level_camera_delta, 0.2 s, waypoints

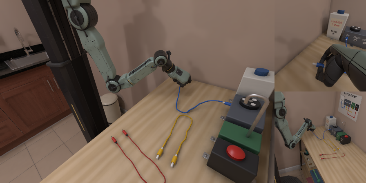R 250 472 765, 13 87 47, 87 13 -48, 1, tips 21 42 128, 25 69 130, 8 54 76, -14 51 68. Base. Camera 520, -5 56 83, 100 9 0

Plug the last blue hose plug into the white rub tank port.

R517495490501518505499t503518491i503483490m500500500r500499500 B500500500
